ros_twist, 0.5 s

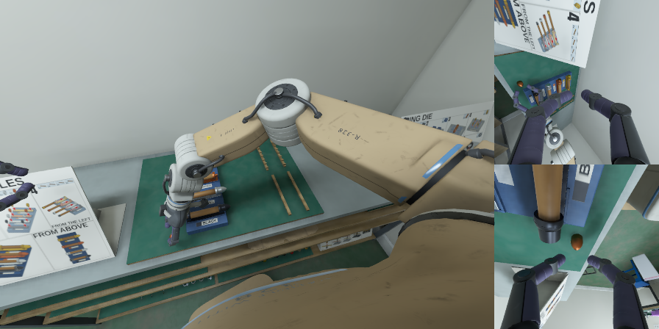R 374 89 869, 1 44 -90, -100 2 0, 34, tips 0 -26 146, 0 25 146. L 465 272 1130, 55 -51 -66, 77 0 64, 13, tips 0 15 146, 0 -15 147. Base. Head -26 49. Camera 89 -31 1412, 59 -29 -75, -44 -90 0

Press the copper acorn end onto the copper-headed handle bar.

right_twist: {linear: {x: 0.003, y: -0.003, z: -0.001}, angular: {x: 0.00, y: 0.00, z: 0.00}}
right_gripper: {position: 0.034}
right_thumb: {thumb_x: 0.000, thumb_y: 0.000, thumb_z: 0.000}
right_index: {index_x: 0.000, index_y: 0.000, index_z: 0.000}
left_twist: {linear: {x: 0.001, y: -0.004, z: -0.001}, angular: {x: 0.00, y: 0.00, z: 0.00}}
left_gripper: {position: 0.014}
left_thumb: {thumb_x: 0.000, thumb_y: 0.000, thumb_z: 0.000}
left_index: {index_x: 0.000, index_y: 0.000, index_z: 0.000}
cmd_vel: {linear: {x: 0.000, y: 0.000}, angular: {z: 0.000}}
head: {pan: 0.00, tilt: 0.00}
